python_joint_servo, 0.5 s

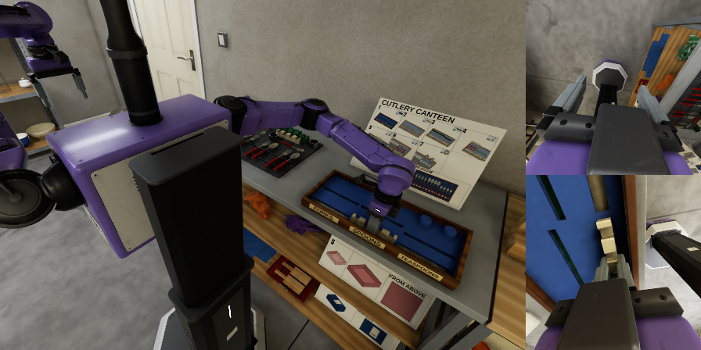R joints 108 111 -102 89 128 -102 11, -375 -425 893, 1 -1 -100, -1 100 -1, 17. L joints 146 2 41 71 8 -101 69, 524 39 1182, 0 0 -100, 0 -100 0, 94. Torso joints 757. Base. Camera -465 210 1486, 52 -60 -60, -74 -67 3
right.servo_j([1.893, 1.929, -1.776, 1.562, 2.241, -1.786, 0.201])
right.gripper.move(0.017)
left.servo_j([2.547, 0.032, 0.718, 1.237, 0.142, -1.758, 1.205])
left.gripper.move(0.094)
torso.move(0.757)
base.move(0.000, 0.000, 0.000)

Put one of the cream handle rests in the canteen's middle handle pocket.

right.servo_j([1.893, 1.926, -1.775, 1.565, 2.240, -1.784, 0.199])
right.gripper.move(0.030)
